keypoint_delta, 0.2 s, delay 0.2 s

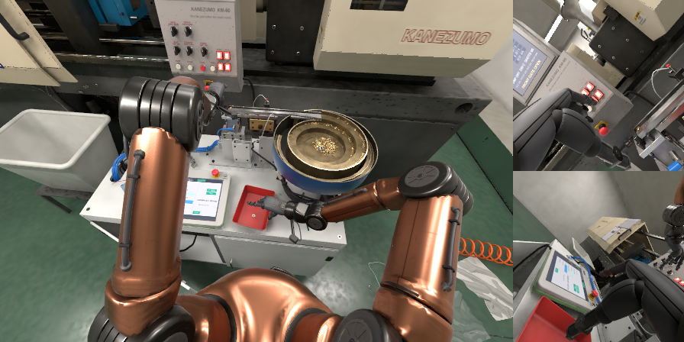R 11 697 351, -52 83 22, -76 -56 33, 60, tips 13 -10 103, 13 89 104, 5 36 62, -8 34 56. L -122 450 681, 6 82 57, -9 57 -81, 61, tips 12 11 103, 13 -89 104, 5 -36 62, -8 -34 55. Camera 888, 0 79 61, 100 0 0

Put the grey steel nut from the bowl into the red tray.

done
